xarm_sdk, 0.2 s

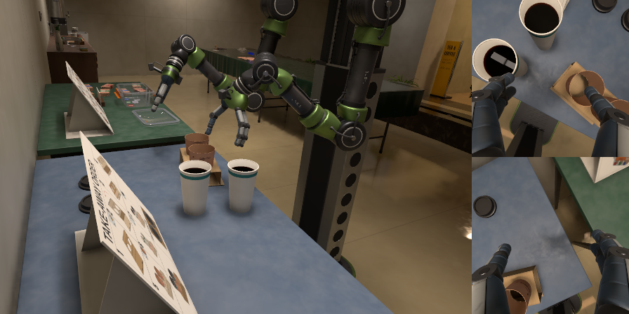R 549 -296 202, 39 -18 -91, -43 -91 0, 126, tips 0 -72 146, 12 72 146, -12 71 146. L 459 71 185, 35 13 -93, 35 -94 0, 109, tips 0 64 145, 12 -63 147, -12 -62 147. Base. Camera 922 889 520, -49 -78 -39, -86 51 6
right.set_servo_cartesian([549.3, -296.1, 202.3, -179.7, -25.1, -25.3])
right.set_gripper_position(850)
right.move_thumb(0.0, -72.5, 145.6)
right.move_index(11.5, 71.6, 146.4)
right.move_middle(-11.5, 71.1, 146.4)
left.set_servo_cartesian([459.3, 71.3, 184.5, 179.9, -22.1, 20.3])
left.set_gripper_position(736)
left.move_thumb(0.0, 63.7, 145.4)
left.move_index(11.5, -62.9, 146.9)
left.move_middle(-11.5, -62.3, 146.7)
base.move(0.0, 0.0, 0.0)

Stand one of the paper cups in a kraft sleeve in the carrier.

right.set_servo_cartesian([549.3, -296.2, 202.3, -179.8, -25.1, -25.3])
right.move_thumb(0.0, -73.0, 145.9)
right.move_index(11.5, 71.5, 146.5)
right.move_middle(-11.5, 71.2, 146.3)
left.set_servo_cartesian([458.9, 140.0, 194.0, 180.0, -20.9, 18.3])
left.set_gripper_position(739)
left.move_thumb(0.0, 63.4, 145.3)
left.move_index(11.5, -62.8, 146.8)
left.move_middle(-11.5, -62.2, 146.6)
